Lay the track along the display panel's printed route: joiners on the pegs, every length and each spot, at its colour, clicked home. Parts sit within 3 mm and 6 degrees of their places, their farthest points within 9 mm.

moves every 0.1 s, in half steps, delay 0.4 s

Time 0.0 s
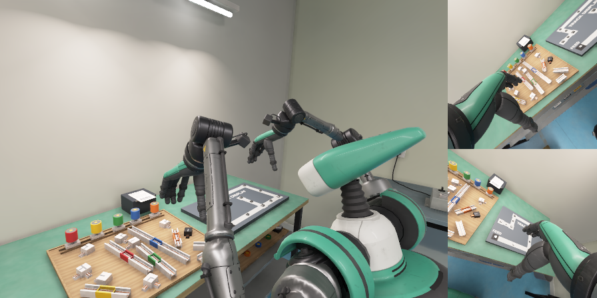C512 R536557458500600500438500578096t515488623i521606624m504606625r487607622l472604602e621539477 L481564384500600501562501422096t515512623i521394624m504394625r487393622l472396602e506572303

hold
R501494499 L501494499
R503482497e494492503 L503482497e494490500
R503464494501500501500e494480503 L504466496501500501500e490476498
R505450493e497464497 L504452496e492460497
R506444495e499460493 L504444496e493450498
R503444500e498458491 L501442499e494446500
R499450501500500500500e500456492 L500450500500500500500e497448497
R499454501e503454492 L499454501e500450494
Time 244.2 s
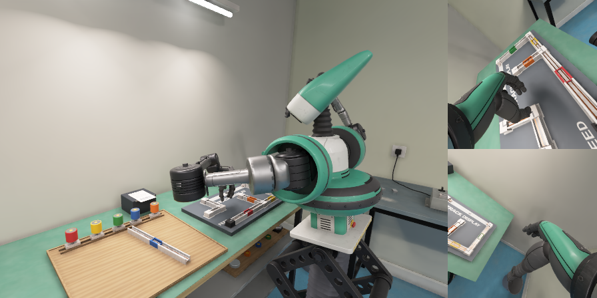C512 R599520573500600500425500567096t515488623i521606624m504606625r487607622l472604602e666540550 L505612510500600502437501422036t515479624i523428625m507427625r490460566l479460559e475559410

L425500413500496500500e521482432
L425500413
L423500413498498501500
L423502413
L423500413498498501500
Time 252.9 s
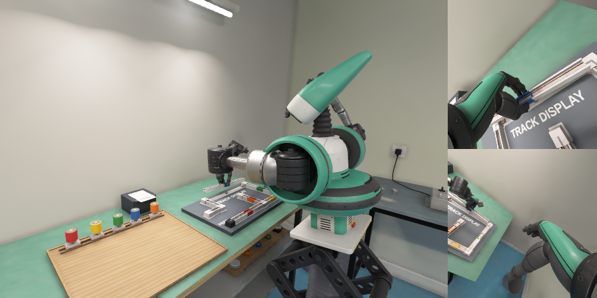C512 R599520573500600500425500567096t515488623i521606624m504606625r487607622l472604602e666540551 L508612558512598486572482433018t514469624i523436625m507436625r490457556l478458551e498555464

hold
L499502498503496501500
L498506496503492501500t502476491i499511496m499514493
L499514498
L500518500499496503500
L503516503t503475490
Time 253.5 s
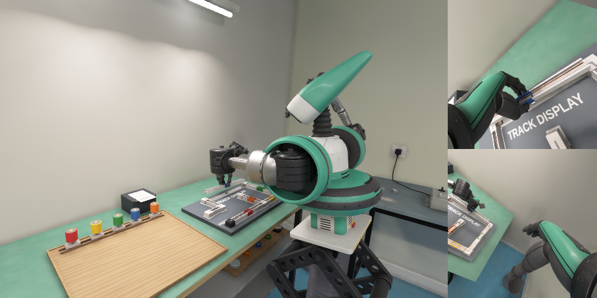C512 R599520573500600500425500567096t515488623i521606624m504606625r487607622l472604602e666540550 L508614559512598486573482434018t514469624i523436625m507436625r490457556l478458551e500556466

L504508505
L503502503t503473490i498512497m498515493
L503502501
L502506499503500497500t504472489i498512496m499516492
L499510498505500496500t504473490
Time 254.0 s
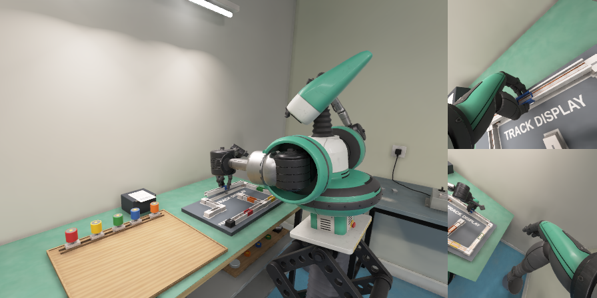C512 R599520573500600500425500567096t515488623i521606624m504606625r487607622l472604602e666540550 L508617559511599487576483437018t514469624i524437625m507436625r490457556l478458551e501558466

L498512496505500496500t504474490m500515493
L500514496i498511496
L502512495t503475490
L506506493
L508502492504500505500t503474490
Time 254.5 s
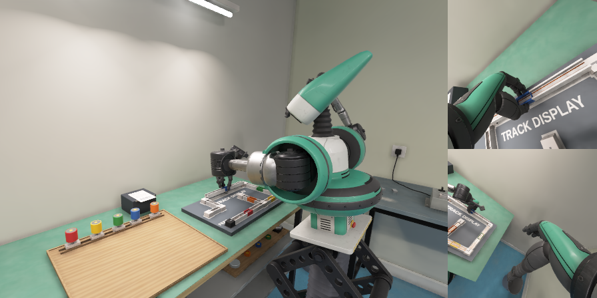C512 R599520573500600500425500567096t515488623i521606624m504606625r487607622l472604602e666540550 L508619559512599488576483437018t514469624i524437625m507436625r490457556l478458551e501559466

L509502490508500509500t504471489
L507504491513500514500t504469487i499511496
L508506492516500517500
Li499512496m498515493
L505504496504500505500
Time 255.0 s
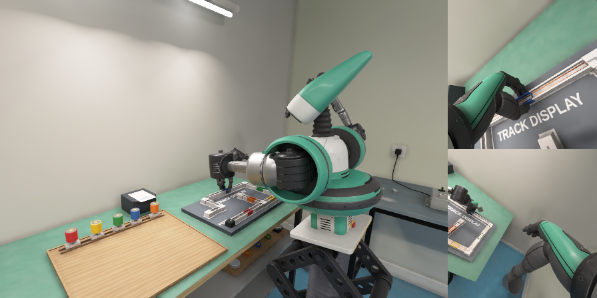C512 R599520573500600500425500567096t515488623i521606624m504606625r487607622l472604602e666540550 L509621558512599491576485436018t514470624i523438624m507437624r490457556l478458551e499561464

hold
Lt504470487i498514495m500517492
hold
L501506497t502484495i499507498m500509497
L502506499t499500500i499500500m498500500e501494502
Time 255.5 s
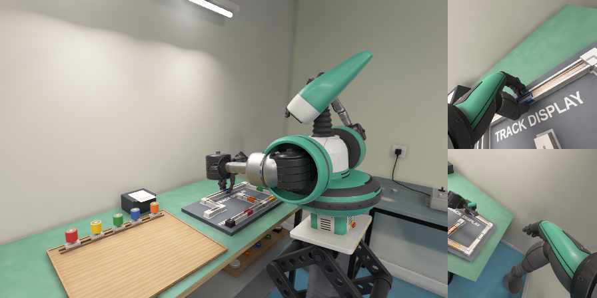C512 R599520573500600500425500567096t515488623i521606624m504606625r487607622l472604602e666540550 L510621557502600501577499436018t514469624i524436625m506436624r490457556l478458551e497561461

Lt499501500i500499500m498499500
Lt500501500i500498500m499499500
Lt500502500i500498500m500498500
Lt500502500i500498500m500498500
Lt500503500i500498500m500498500
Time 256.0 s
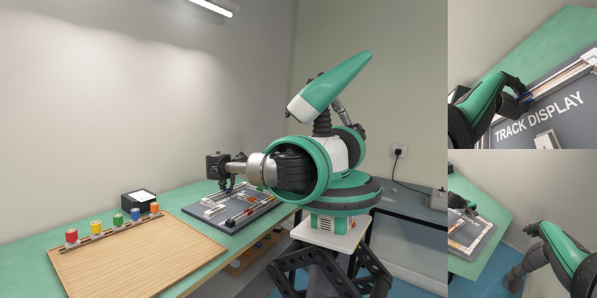C512 R599520573500600500425500567096t515488623i521606624m504606625r487607622l472604602e666540550 L510621557501600501577499436019t514470624i524436625m507436624r490457556l478458551e497561461

Lt500502500
L500494500t500503500i500501500r500501502l500501501
L498488501t501502500i500501500r500502504l501502503
L498480501i500500501r500503505l501502506
L498476501m501500500r500501506l500500504
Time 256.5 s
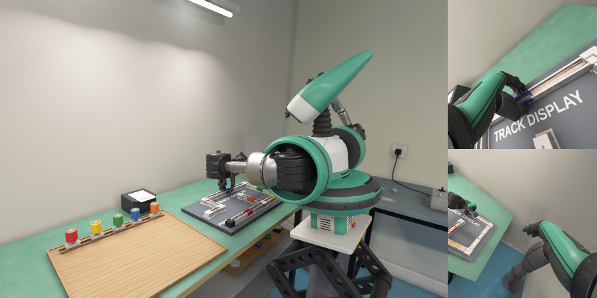C512 R599520573500600500425500567096t515488623i521606624m504606625r487607622l472604602e666540551 L510622557502600500577499436025t514473624i524432625m506432625r490457556l478458551e497560462

L501478497500502500500l500500502
L504482494r500499503l500500502
L510488489500502500500m500500501r500500502
L518494486500504500500i500499500r500500502
L520502485l501500502
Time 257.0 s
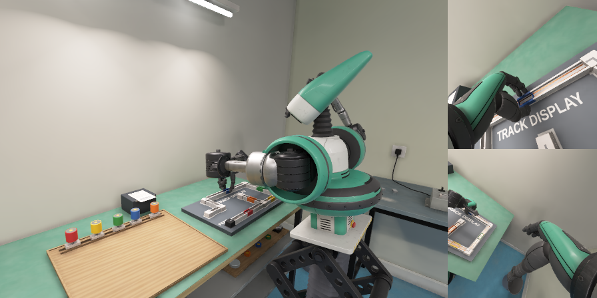C512 R599520573500600500425500567096t515488623i521606624m504606625r487607622l472604602e666540551 L510619557502600500577499436029t515475624i524432626m506432625r490460561l478460556e496559462

L514508487500502500500r500501501
L508514492
L501518497
L502520499
L503522497
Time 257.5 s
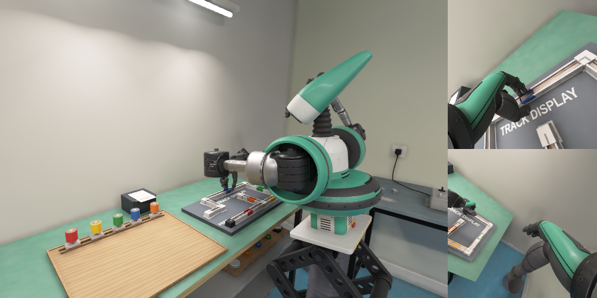C512 R599520573500600500425500567096t515488623i521606624m504606625r487607622l472604602e666540551 L513617555502600500575499434029t515475624i524431626m506431626r490459565l478460558e495558460

L505528496m500499500
L504536494
L506542493
L509542492m500498502
L509542490e502510499
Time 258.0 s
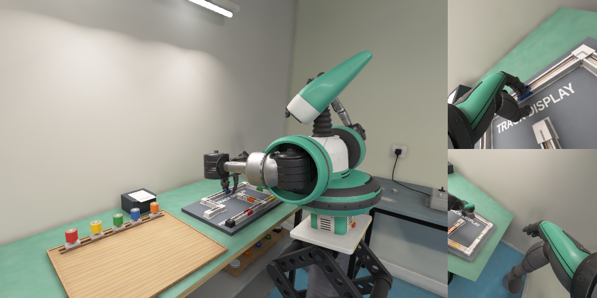C512 R599520572500600500425500567096t515488623i521606624m504606625r487607622l472604602e666540551 L514620554501600501575500434029t515475624i524431626m506432625r490460566l479460559e495560460

Li499502500
Lm501500502
Li499504500m501500503
hold
L504538494m501501503
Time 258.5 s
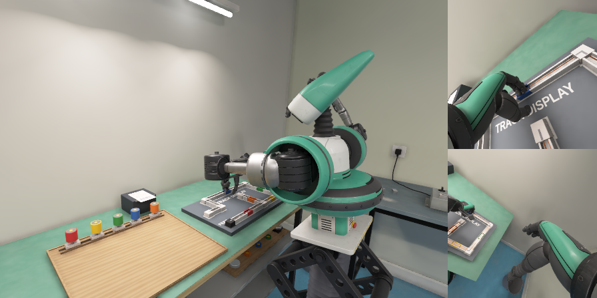C512 R599520572499600500425500567096t515488623i521606624m504606625r487607622l472604602e666540550 L514621554498600504575504434031t515475624i524429626m506430624r490460566l479460559e495561459

L499520498i499505499
L496500502
L497494503i499505499
L499490503i500504499m500500501
L499480498
L496470495t500502501i500499500m500497500
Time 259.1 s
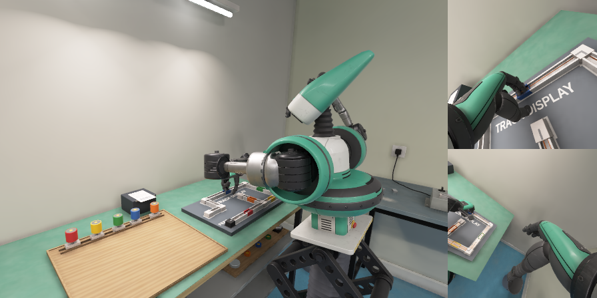C512 R599520572500600500425500567096t515488623i521606624m504606625r487607622l472604602e666540550 L514620553498600504575504434030t515475624i524430626m506431625r490460566l479460559e495560460

L485460487t500508501i500491501m500492499
L473454479t500509500i500488500m500490498e474472476
L458450468500502500500i500490500e465470461
L444452457e460472448
L430458443e453478433
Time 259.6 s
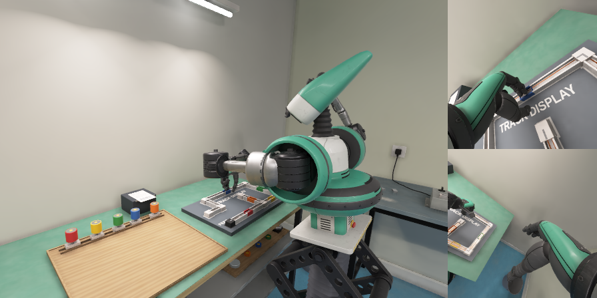C512 R599520573500600500425500567096t515488623i521606624m504606625r487607622l472604602e666540551 L513617553501600500575499434028t515476624i523434625m507431627r490460566l479460559e494558459

L419468435e453484422
L413480431e456492414
L411488432500502500500e464492411
L413498429e470498415
L413498431e475498413
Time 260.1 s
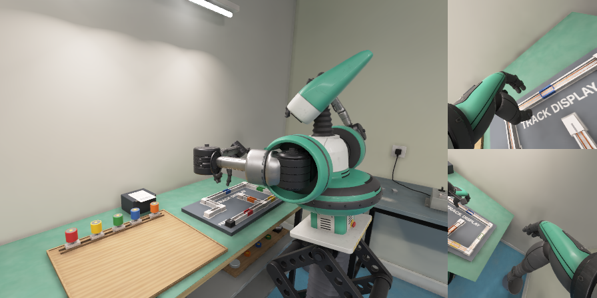C512 R599520573500600500425500567096t515488623i521606624m504606625r487607622l472604602e666540550 L502605545501600501574500433048t515484624i523421625m507421625r490460566l479460559e485552448

L413500431500502500500e482500414
L413498431e488498418
L413500429e494498420
L413502429e498500425
L411500430500502500500e501498428
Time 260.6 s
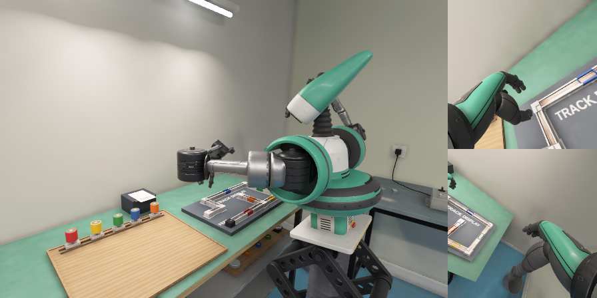C512 R599521573500600500425500567096t515488623i521606624m504606625r487607622l472604602e666540551 L480602527501600501573500432048t515484624i523421625m507421625r490460566l479460559e476550426

L413500429
L413500431
L413498431500502500500
L413500429
L413500429
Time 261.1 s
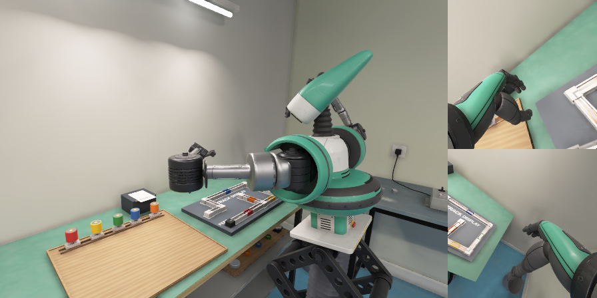C512 R599520573500600500425500567096t515488623i521606624m504606625r487607622l472604602e666540550 L457602510500600501572501431048t515484624i523421625m507421625r490460566l479460559e475550406

L414500433e509494466
L417500434500502500500
L424502439
L436506447
L453510462
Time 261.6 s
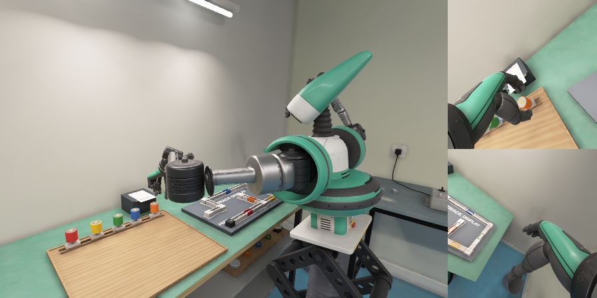C512 R599520573500600500425500567096t515488623i521606624m504606625r487607622l472604602e666540550 L435602492500600501571501430048t515484624i523421625m507421625r490460566l479460559e477551392

L466514471
L479516483
L490510491
L497504499
hold
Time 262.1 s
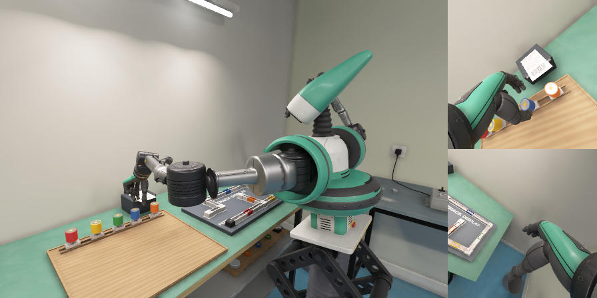C512 R599520573500600500425500567096t515488623i521606624m504606625r487607622l472604602e666540550 L417603478500600501571501429048t515484624i523421625m507421625r490460566l479460559e478551388

hold
hold
L500504500
L500512500
L499522498499502503500
L499532498
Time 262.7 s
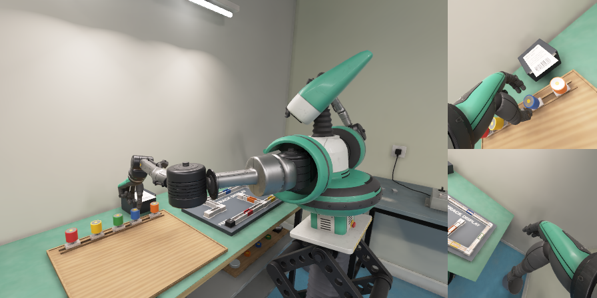C512 R599520573500600500425500567096t515488623i521606624m504606625r487607622l472604602e666540550 L414605476500600501571501430048t515484624i523421625m507421625r490460566l479460559e478551387

L500536500
L500536500
L500528500
L500518500
hold
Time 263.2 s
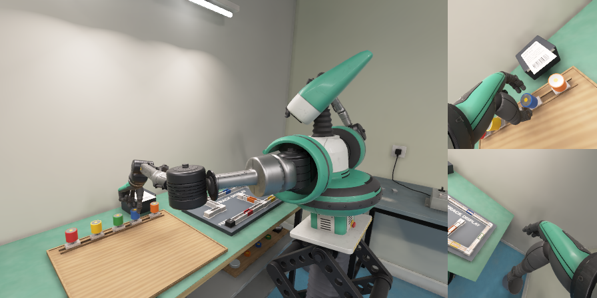C512 R599520573500600500425500567096t515488623i521606624m504606625r487607622l472604602e666540550 L414610476499600501570501429048t515484624i523421625m507421625r490460566l479460559e478552388

hold
hold
Lt500494500i500505500m499505500
Lt500488500i500511500m499511500
Li500512500m500512500
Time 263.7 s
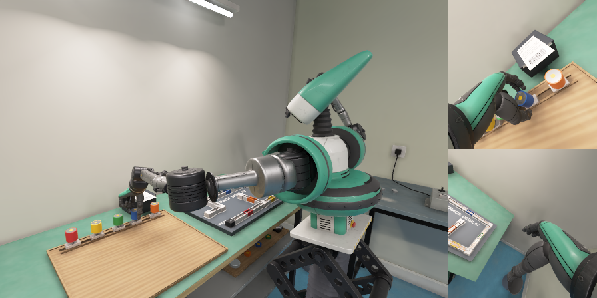C512 R599520573500600500425500567096t515488623i521606624m504606625r487607622l472604602e666540550 L414615476499600501570501429048t515484624i523421625m507421625r490460566l479460559e478554388

Lt501492499i500503499m500503499
Lt502481495i499507498m500507497r500499498l500500498
Lt504469489i499513496m499512495r500500497
Lt503468488i498516496m499515495r500500497l501500497
Li498518495m500516494r500500497
Lt503469488m500516494r500500497l501500498
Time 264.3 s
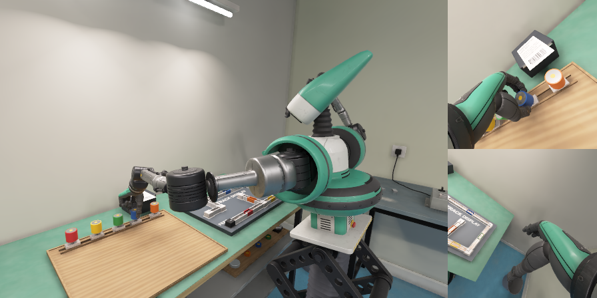C512 R599520573500600500425500567096t515488623i521606624m504606625r487607622l472604602e666540550 L414615476499600501570501429030t515475624i523430625m506430625r490460566l479460559e478554388

Lr500500497l500500498
Lt504470488r500500497l500500498
Lt503472490i498515496m500513495l500500498
L500496500t503474491r500499497l500499498
L500490500i498514497m500512496l500499498
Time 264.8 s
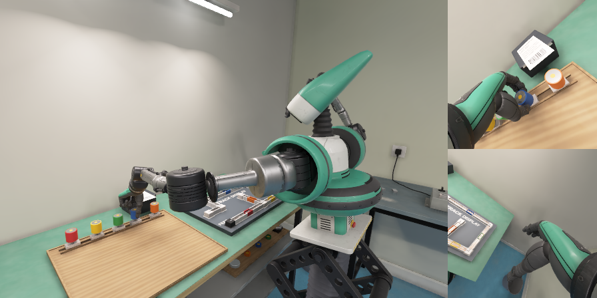C512 R599520573500600500425500567096t515488623i521606624m504606625r487607622l472604602e666540550 L414615476499600501570501429027t515473624i524431625m506431625r490460561l479460556e478554388

L500480500t503476492i498513497m500511496l500499498
L500470500t502477493i498512497r499499499
L503458501t502479494m500510497l500499499
L504450505t502480494i498511497r499498499e499480498
L514444511501500497500t502481494m499509497
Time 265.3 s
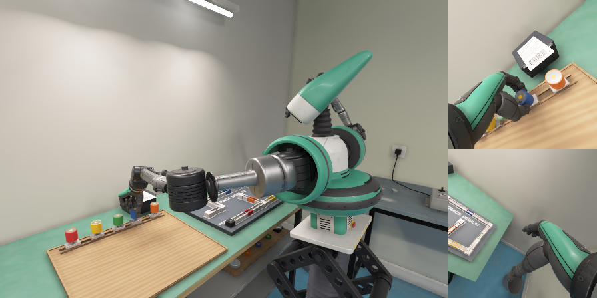C512 R599520573500600500425500567096t515488623i521606624m504606625r487607622l472604602e666540550 L414614476499600501570501429027t515473624i524431625m506431625r491459557l479459552e478554388

L524440520503500497500i499510497
L538444532503498497500t502479494i499511497m500510497
L549452542503498497500t503477492i498513496m500511496
L565462555505500496500t503475491i498514496m500512495
L575472563506500493500
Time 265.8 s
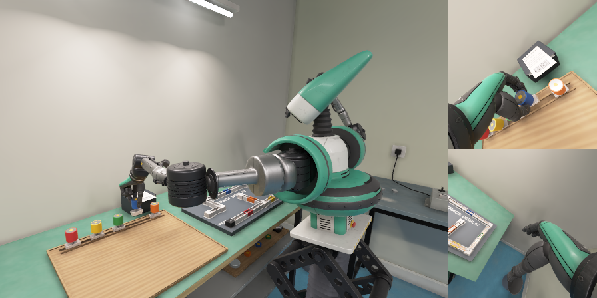C512 R599520573500600500425500567096t515488623i521606624m504606625r487607622l472604602e666540550 L416603477500600501570501429028t515473624i524430625m506431625r490457556l478458551e478551388

L580482570508500492500t503474491e492492527
L581490572508498492500t503473490i498515496e492492527
L583496571507498495500m500512496
L584500568506500493500t502474491i498514496
L582498569508500492500
